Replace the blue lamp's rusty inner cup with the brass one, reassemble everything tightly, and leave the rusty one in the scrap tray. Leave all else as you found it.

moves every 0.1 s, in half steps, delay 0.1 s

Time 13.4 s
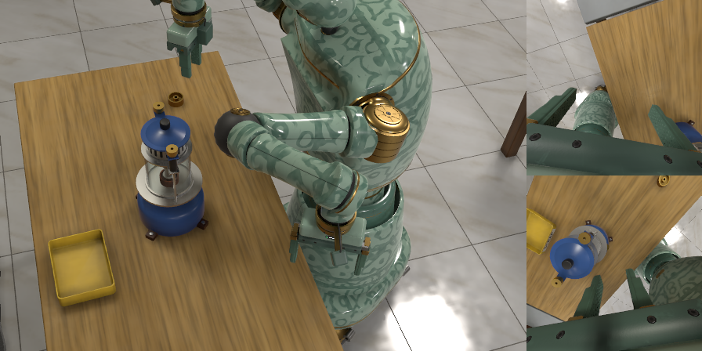C549 R474743535500600500539500592036e470712604 L541771433500600500403500522110e500740487

B515512487
B514511489
B513510490
B512509491
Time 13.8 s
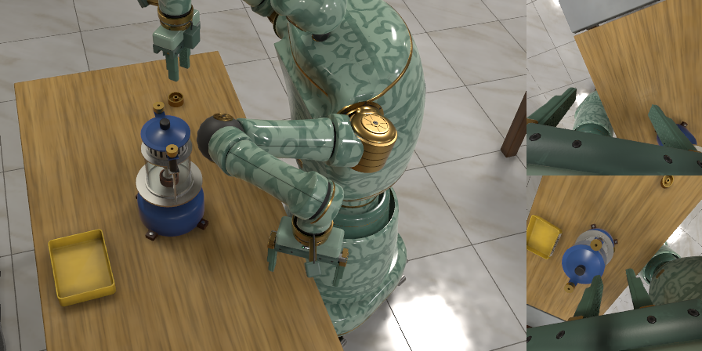C549 R468743532500600500542500591036e467712601 L531771427500600500403500526110e492740483

B510507492
B507506494
B505504496
B503503498
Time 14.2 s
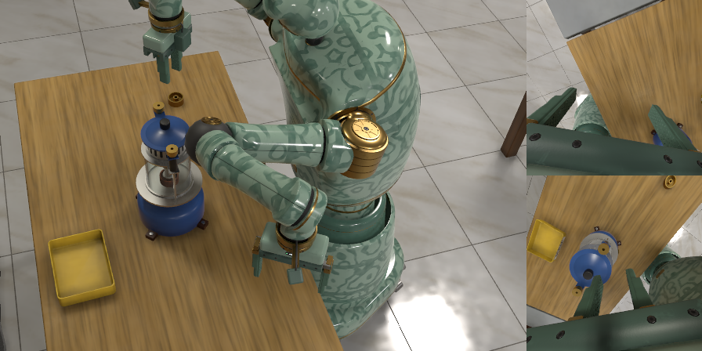C549 R464743531500600500544500590036e464712599 L525771424500600500404500528110e487740480

hold
hold
hold
hold
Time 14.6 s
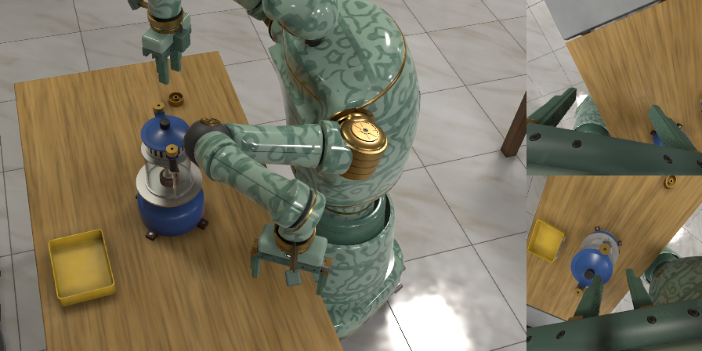C549 R464743530500600500544500590036e464712599 L525771424500600500404500528110e486740480

hold
R494516501500510500500
R488534500500520500500
R482544499500524500500
R480548498500526502500
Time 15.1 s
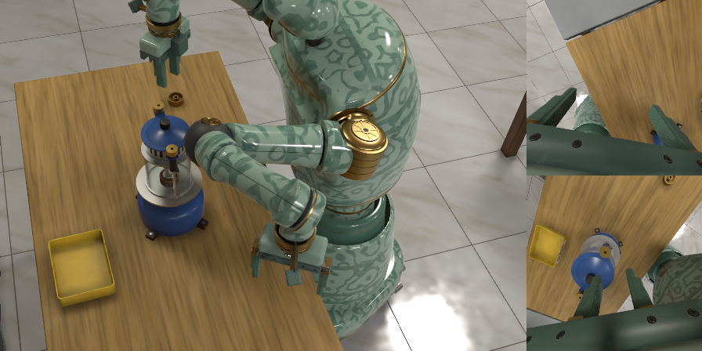C549 R463747530500600500551500586036e462714599 L525771424500600500404500528110e486740480

R480550500500528502500
R482546501500528500500
R486538501500522500500
R492528501500514500500
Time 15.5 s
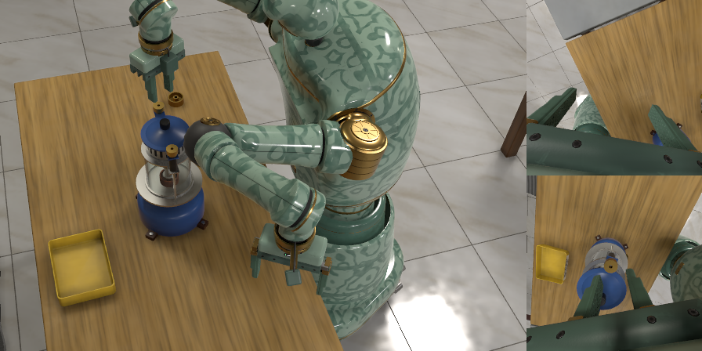C549 R458758530500600500568500573036e458722600 L525771424500600500404500528110e486740480

R496514499
hold
hold
hold
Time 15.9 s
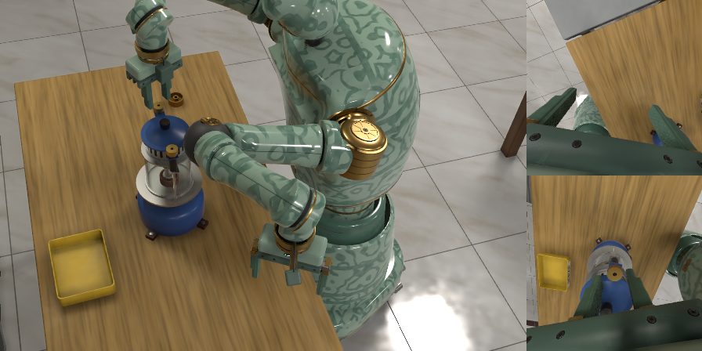C549 R456762530500600500572500569036e456725600 L525771424500600500404500528110e486740480

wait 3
R502498502
hold
R502498500
hold
R502500500500502500500
R502504500500514500500
R502510500500528500500
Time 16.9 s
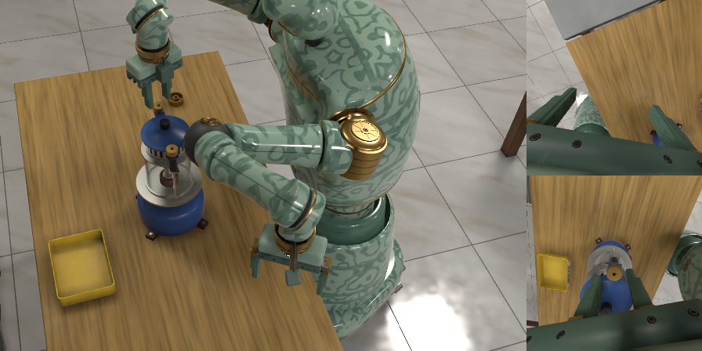C549 R457762530500600500574500568036e456725600 L525771424500600500404500528110e486740480

R502514500500534500500
R502516500500534500500
R502514500500530502500e492522501
R502512500500522502500
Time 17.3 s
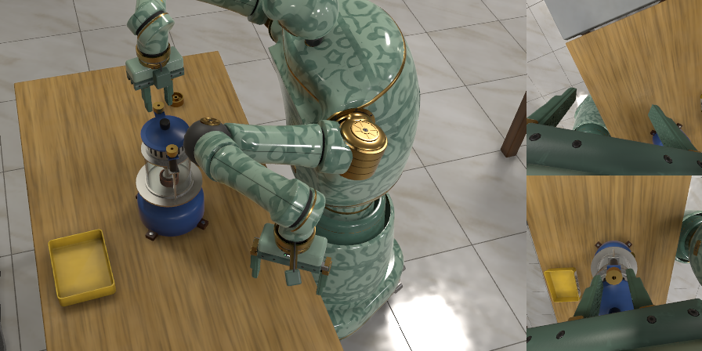C549 R457765530500600500588500547036e455727600 L525771424500600500404500528110e486740480

R502508500500512500500
hold
hold
hold
R502498500500544500500
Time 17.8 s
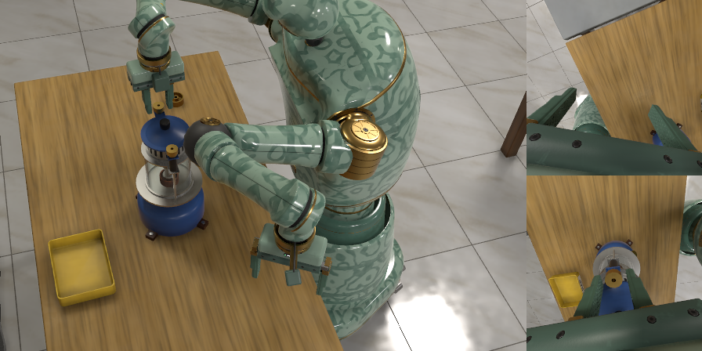C549 R457767530500600500592500540036e454730600 L525771424500600500404500528110e486740480

R502500500500590500500
R500500500502604500500
R500500500502606500500e496518491
R502500500500606502500
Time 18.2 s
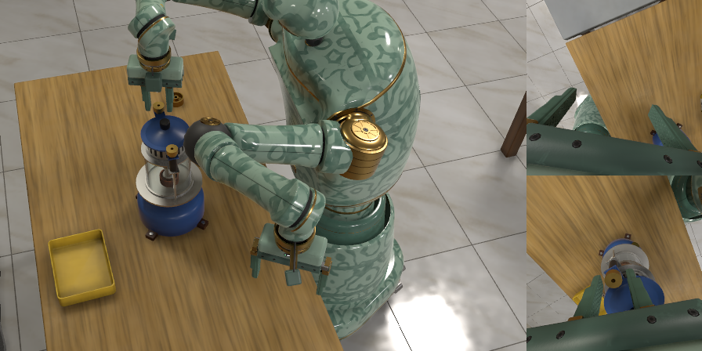C549 R457767530500600500599500488036e454732599 L525771424500600500404500528110e486740480

R502500502500604502500
R502498502500606500500
R502498500500606500500
R500500500502606500500e501500496
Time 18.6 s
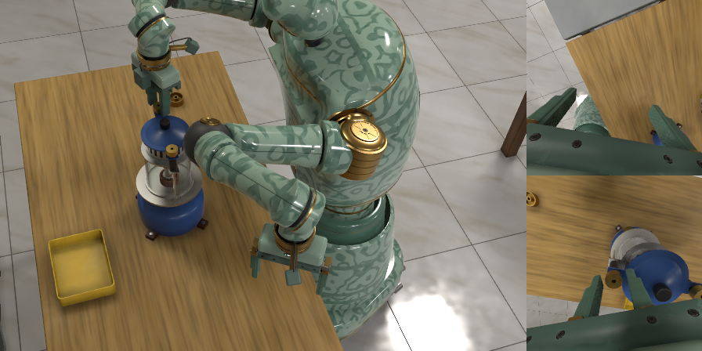C549 R457767530500600500559500419036e452736598 L525771424500600500404500528110e486740480

R500500500502606500500
R502498500500606500500e500500500
R502500500500606500500
R502500500502606502500e500498498
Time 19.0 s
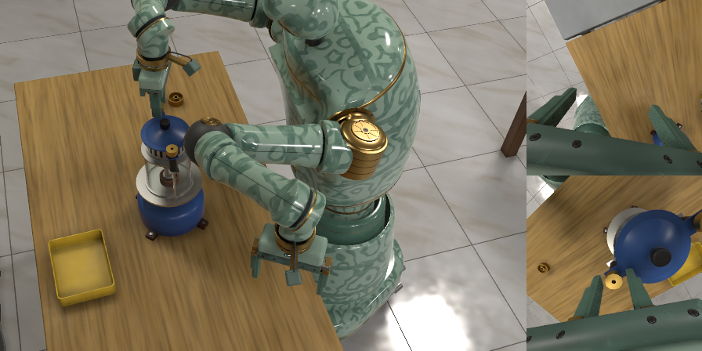C549 R457767530500600500482500402036e452737598 L525771424500600500404500528110e486740480

R502500500502606500500e502494502
R502498500500606500500
R500498502500598502500e500500500
R500500500500560500500
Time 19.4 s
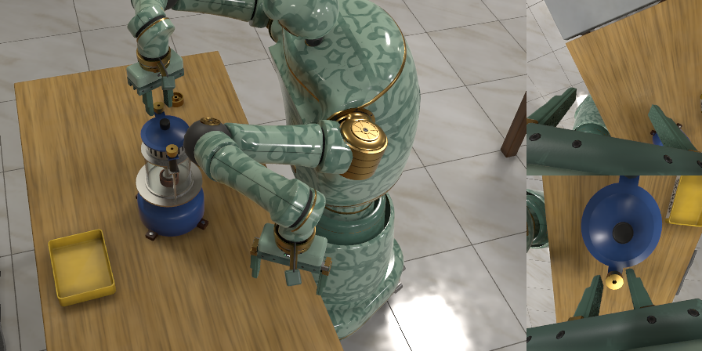C549 R457767530500600500416500446036e452737597 L525771424500600500404500528110e486740480

R500500500500522500500
hold
R502498500500498500464
R502498500
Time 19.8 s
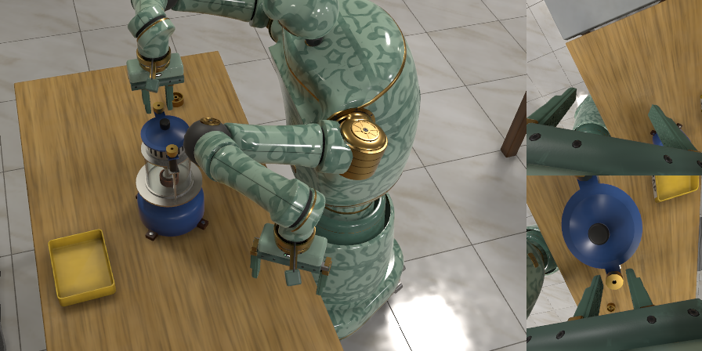C549 R457767530500600500404500471036e452737598 L525771424500600500404500528110e486740480

hold
hold
R502500500500494500500
R502498500500458500500
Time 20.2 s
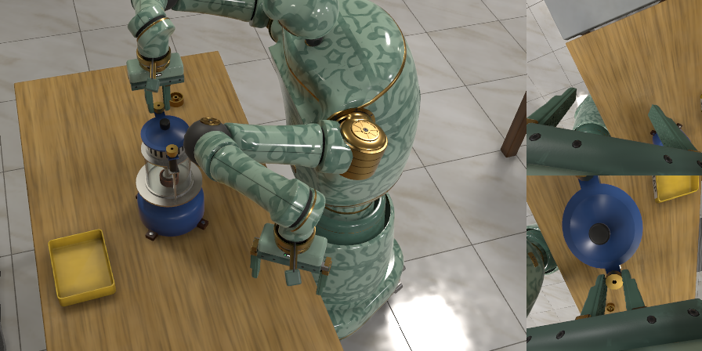C549 R457767530500600500405500470024e452737598 L525771424500600500404500528110e486740480

R502498500500418500500
R502498502500402500500
R502498500500400500500
R502498500500400500500
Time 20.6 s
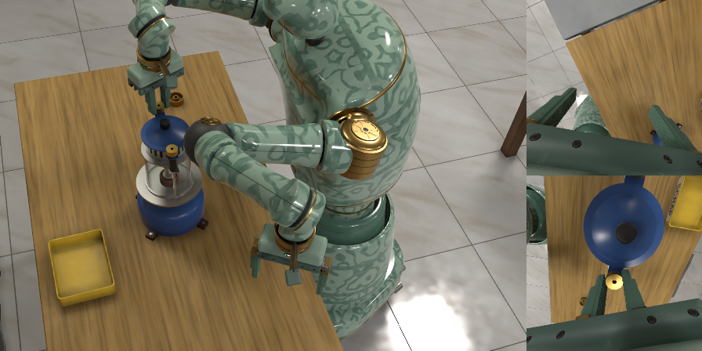C549 R457767530500600500432500427024e453734599 L525771424500600500404500528110e486740480

R500498500500398498500
R500498500500400498500
R500498500500400500500
R500498500500398500500
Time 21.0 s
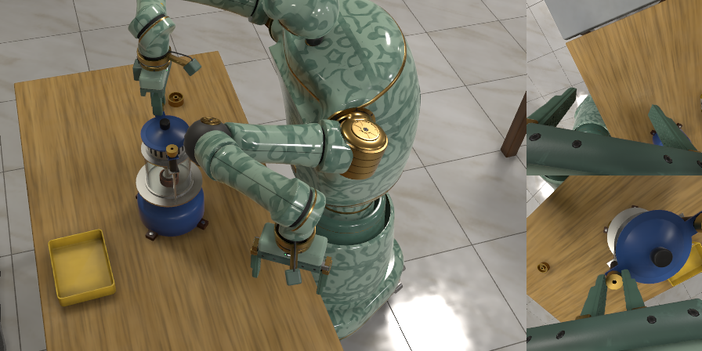C549 R457767530500600500502500400024e454729600 L525771424500600500404500528110e486740480

R500498498500400500500
R500498498500400498500e504492503
R500498498500400498500
R500498498498400498500
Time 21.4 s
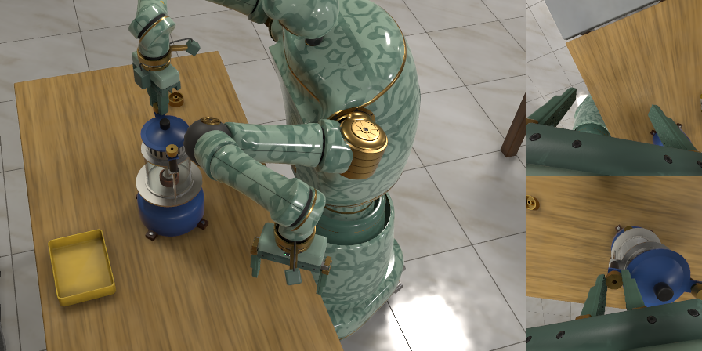C549 R457767530500600500572500430024e456726601 L525771424500600500404500528110e486740480

R500498498498400498500
R501498496498400498500
R503498496498398498500
R503498496498400498500
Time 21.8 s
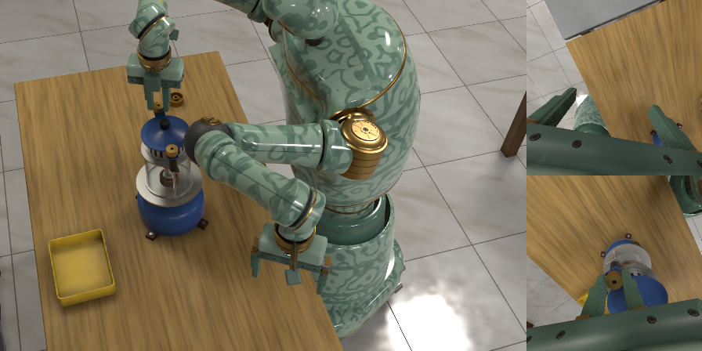C549 R457767530499600500600501500024e457723601 L525771424500600500404500528110e486740480

R503498496498400498500
R503498496500400498500
R505498497501398496500
R505498497501398496500
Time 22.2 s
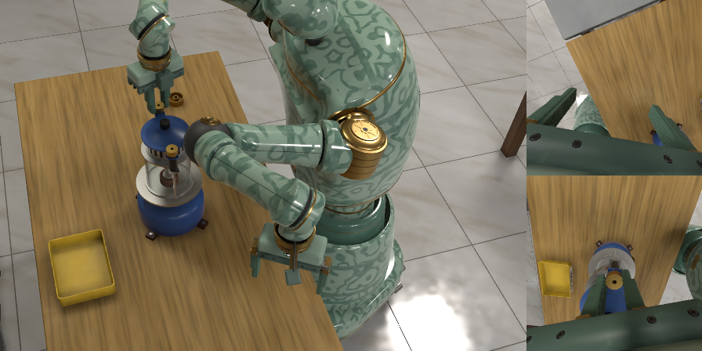C549 R456767530499600500571501570024e458721602 L525771424500600500404500528110e486740480

R505498497500400498500
R504498499500400498500
R504498499500398498500
R504498499502400498500
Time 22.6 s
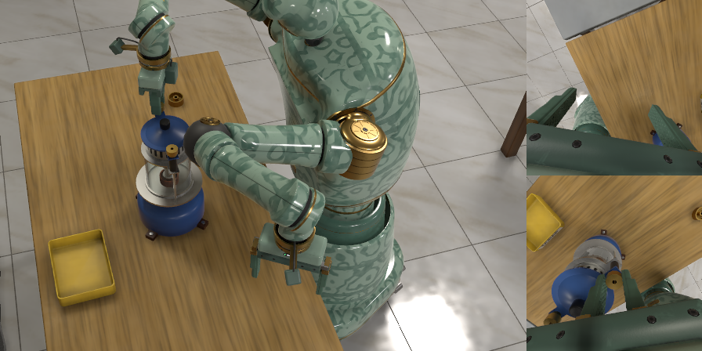C549 R456767530499600499501501600024e459719602 L525771424500600500404500528110e486740480

R504498499502408498512e501500496
R504498499502444498500
R504498501502482498500
hold
